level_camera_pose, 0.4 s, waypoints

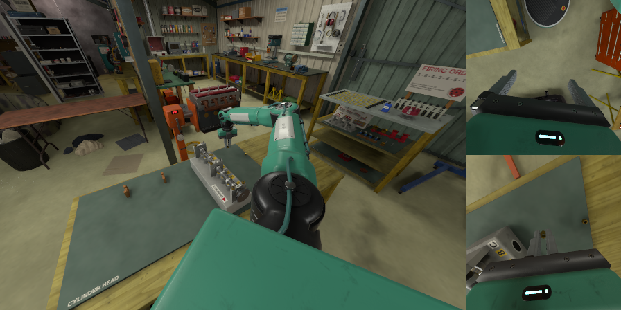R -33 566 808, 0 100 1, 95 0 32, 11. L -418 91 -223, 1 100 0, 17 0 -98, 110. Base. Head -66 38. Camera 665, 0 62 78, 100 0 0
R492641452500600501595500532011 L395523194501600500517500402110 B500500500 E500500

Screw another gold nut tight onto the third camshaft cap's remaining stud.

R481623447499600500572500569000 L395523194501600500517499402110
